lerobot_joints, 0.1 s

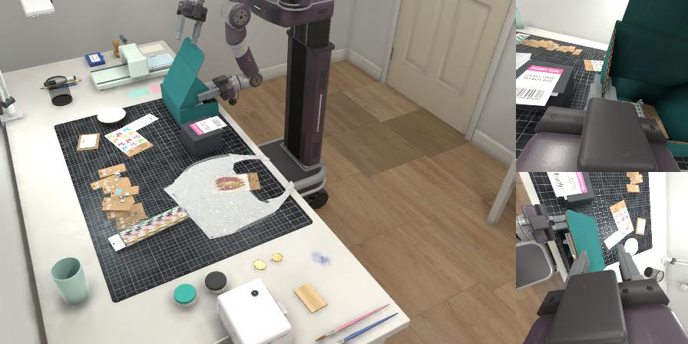R joints -35 24 28 102 0 -7 -57, 454 92 308, 44 32 -84, 89 -4 45, 54. L joints 0 76 61 65 0 -105 1, 456 188 119, 99 0 -10, 0 -100 2, 7. Torso joints 836. Base. Camera 970 1636 1011, -36 -68 -64, -88 47 0
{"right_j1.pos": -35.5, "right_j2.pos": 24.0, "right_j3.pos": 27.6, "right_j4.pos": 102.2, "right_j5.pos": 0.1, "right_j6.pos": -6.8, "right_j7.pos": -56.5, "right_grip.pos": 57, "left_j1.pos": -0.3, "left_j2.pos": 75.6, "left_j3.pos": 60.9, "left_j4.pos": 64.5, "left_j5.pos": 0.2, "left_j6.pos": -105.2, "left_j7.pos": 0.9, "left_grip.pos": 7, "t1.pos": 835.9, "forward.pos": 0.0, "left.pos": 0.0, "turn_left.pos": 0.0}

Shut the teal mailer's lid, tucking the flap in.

{"right_j1.pos": -36.0, "right_j2.pos": 26.1, "right_j3.pos": 30.4, "right_j4.pos": 101.7, "right_j5.pos": 0.0, "right_j6.pos": -11.6, "right_j7.pos": -56.8, "right_grip.pos": 57, "left_j1.pos": -0.2, "left_j2.pos": 75.5, "left_j3.pos": 60.9, "left_j4.pos": 64.6, "left_j5.pos": 0.1, "left_j6.pos": -105.1, "left_j7.pos": 1.1, "left_grip.pos": 0, "t1.pos": 835.8, "forward.pos": 0.0, "left.pos": 0.1, "turn_left.pos": 0.0}
